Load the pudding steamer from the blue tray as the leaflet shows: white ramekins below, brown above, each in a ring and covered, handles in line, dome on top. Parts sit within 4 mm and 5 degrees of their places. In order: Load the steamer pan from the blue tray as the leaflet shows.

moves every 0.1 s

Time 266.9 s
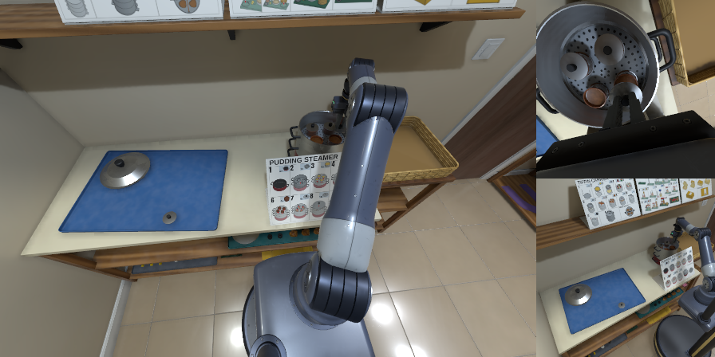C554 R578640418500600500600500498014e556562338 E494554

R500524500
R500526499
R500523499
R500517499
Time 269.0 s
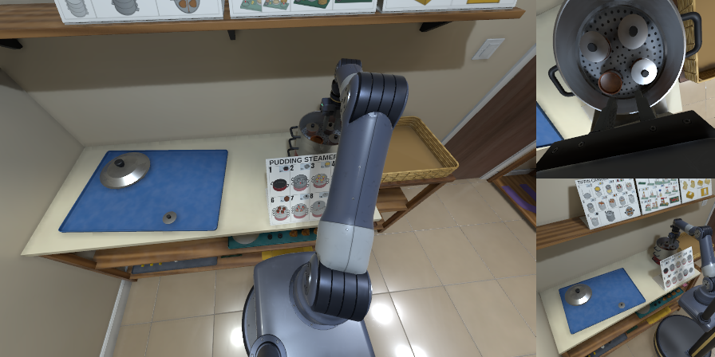C554 R563637412500600500600500507034e550554333 E494554

R450501479500493500500
R450502478500493500500
R449502477500493501500
R450502477500493501500
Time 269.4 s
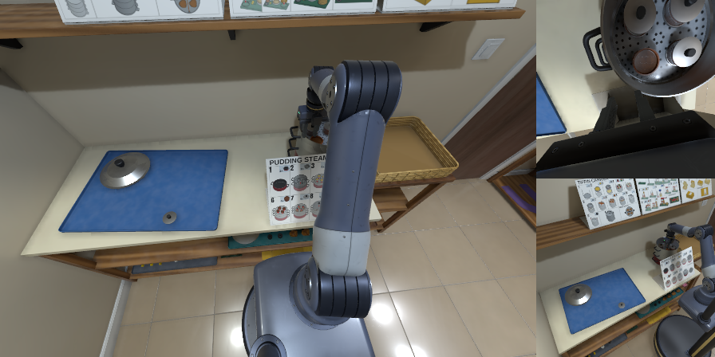C554 R541638403500600500598500517034e539546326 E494554

R451504478500493500500
R450508478500493500500
R450512479500493501500
R451514479500494501500
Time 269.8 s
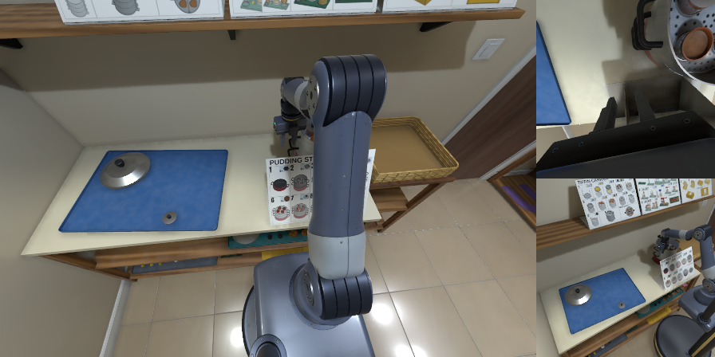C554 R519643394500600500596500527034e530542321 E494554

R453515479499494500500
R453516479499493500500
R452517479500493501500
R452517479500493501500
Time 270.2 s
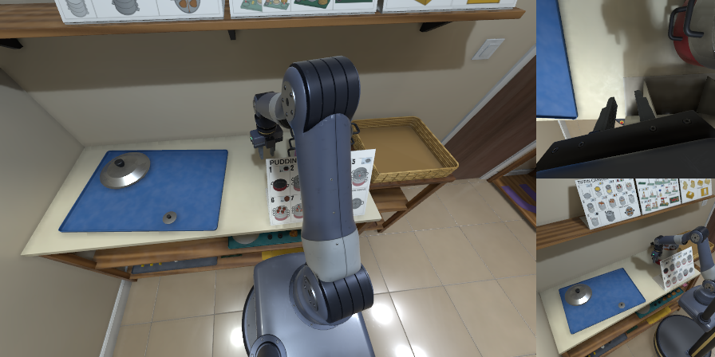C554 R498650385500600500593500537034e520542319 E494554

R452516479500493501500
R453516479500493500500
R452516479500493500500
R453516479500493501500
